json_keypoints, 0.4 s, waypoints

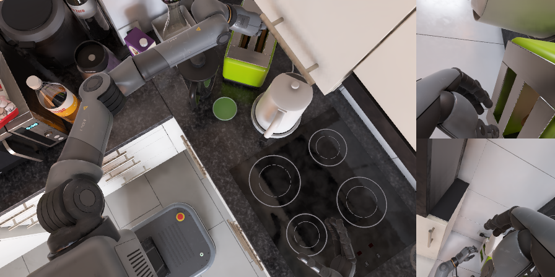R 497 -120 378, -9 98 16, 98 11 -17, 96, tips 17 -13 122, 29 106 124, 6 107 125, -18 107 121. L 730 505 240, 52 41 -75, -62 79 1, 27, tips 17 -25 124, 25 -69 125, 6 -69 125, -13 -40 67. Camera 317 77 1100, 11 20 -97, 86 -52 -1
{"right": {"points": [507.0, -237.6, 358.2, 439.8, -126.3, 387.5, 553.3, -113.0, 368.1], "thumb": [16.8, -12.7, 121.9], "index": [29.1, 105.9, 123.5], "middle": [5.6, 107.0, 124.6], "ring": [-18.0, 106.8, 121.1]}, "left": {"points": [667.9, 455.7, 330.3, 715.3, 523.7, 240.4, 744.3, 486.6, 240.0], "thumb": [16.5, -25.1, 123.6], "index": [25.5, -68.6, 124.8], "middle": [5.6, -68.9, 124.8], "ring": [-13.1, -40.1, 66.6]}}

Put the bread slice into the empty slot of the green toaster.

{"right": {"points": [506.7, -237.8, 358.5, 439.4, -126.5, 387.7, 553.0, -113.2, 368.3]}, "left": {"points": [632.7, 403.3, 384.8, 676.6, 475.9, 294.9, 712.7, 429.5, 294.4], "thumb": [16.5, -18.5, 123.6], "index": [25.7, -75.4, 124.8], "middle": [5.6, -75.0, 124.8], "ring": [-13.1, -40.1, 66.7]}}
